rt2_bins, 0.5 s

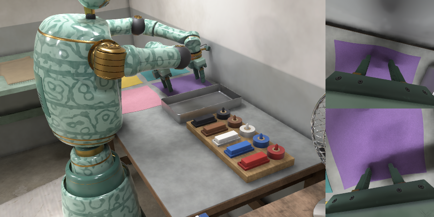R 450 129 16, 26 -1 -97, -1 -100 0, 49. L 632 128 21, 17 -1 -98, -1 -100 1, 51. Base. Camera -169 -1291 689, 34 83 -45, 91 -41 -8

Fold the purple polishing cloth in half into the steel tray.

0 128 128 126 128 128 128 141 129 128 124 128 128 128 138 128 128 128
